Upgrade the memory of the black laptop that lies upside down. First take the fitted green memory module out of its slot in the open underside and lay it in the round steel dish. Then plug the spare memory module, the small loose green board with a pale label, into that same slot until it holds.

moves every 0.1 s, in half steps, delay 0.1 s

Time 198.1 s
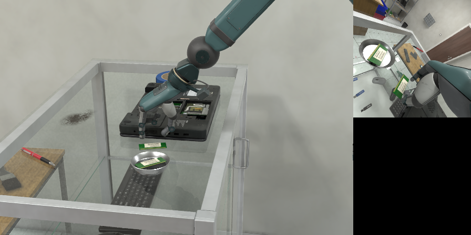C523 R486638547498599514400498493048t516507625i514596626m506543575e581527538

Rt500488498
Rt500496499
Rt504508501i506500500m499493499
Rt503514502
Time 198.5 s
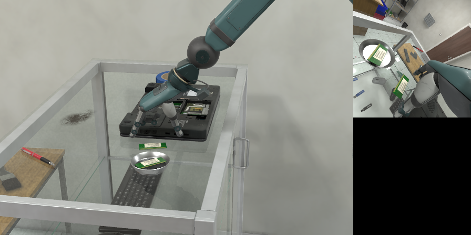C523 R486638547497599514400498493071t516489623i516606624m506543575e581527538

Rt502522502i505498501m500494500
Rt501523500i501494501m500497502
Rt501519499i500494501
Rm500499501
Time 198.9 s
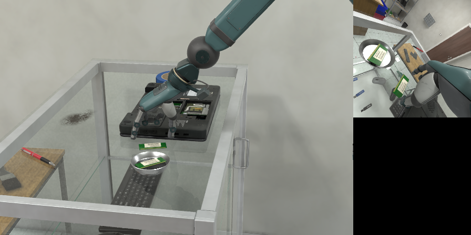C523 R486638547497599514400498493039t519514626i521601625m506535576e581527538

Ri500495500
Ri500494500
Ri500495500
hold
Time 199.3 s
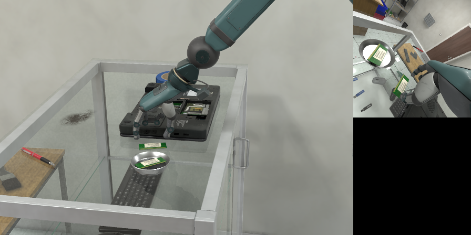C523 R486638547497599514400498493027t520522625i521593625m506535576e581527538

Ri500499500
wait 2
R500514500
R502526500
R502526500500500498500
R500516500
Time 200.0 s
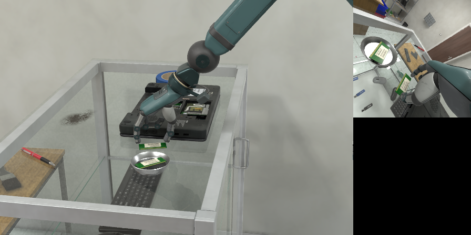C523 R486641547498599514400499493027t519522625i521592625m506535576e580528538

R500508500
hold
Rt502499500i501499500
Rt503499500
Rt504501500i500493500
Rt504510500i501491501
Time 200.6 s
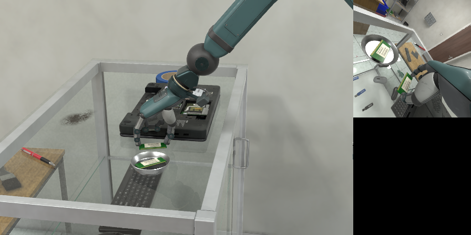C523 R486642547498599514400499493026t520522624i521591625m506535576e579529538

Rt503510500i501491501
Rt501509499i501491500
Rt499508499
Rt498508499
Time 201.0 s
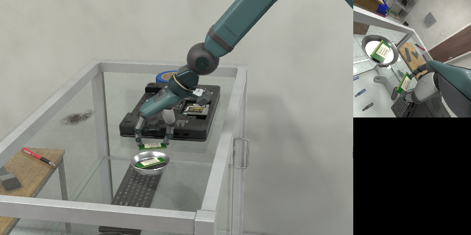C523 R486642547498599514400499493021t521525625i523588626m506535576e579529538

Rt497506499
hold
Rt497506499i499492500
hold
